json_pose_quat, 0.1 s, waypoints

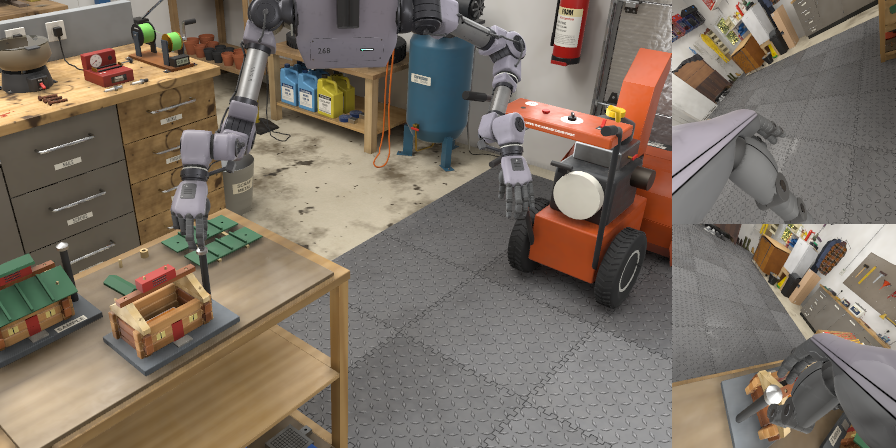R 607 -386 949, 6 1 -100, 99 -13 6, 37, tips 15 21 124, 23 73 125, 5 73 125, -11 40 65, -27 38 59. L 303 443 849, 0 0 -100, -100 0 0, 96, tips 15 12 123, 26 -105 124, 5 -106 125, -16 -106 122, -40 -102 103. Base. Camera 1980 -159 1755, -87 6 -49, 7 100 -1
{"right": {"position": [0.607, -0.386, 0.949], "rotation": [0.017, 0.750, 0.661, 0.024], "gripper": 0.037, "thumb": [0.015, 0.021, 0.124], "index": [0.023, 0.073, 0.125], "middle": [0.005, 0.073, 0.125], "ring": [-0.011, 0.040, 0.065], "little": [-0.027, 0.038, 0.059]}, "left": {"position": [0.303, 0.443, 0.849], "rotation": [0.000, -0.707, 0.707, -0.001], "gripper": 0.096, "thumb": [0.015, 0.012, 0.123], "index": [0.026, -0.105, 0.124], "middle": [0.005, -0.106, 0.125], "ring": [-0.016, -0.106, 0.122], "little": [-0.040, -0.102, 0.103]}, "base": [0.000, 0.000, 0.000]}

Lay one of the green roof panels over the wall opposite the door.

{"right": {"position": [0.607, -0.386, 0.969], "rotation": [0.011, 0.749, 0.662, 0.019], "ring": [-0.011, 0.040, 0.066]}, "base": [0.000, 0.000, -0.001]}
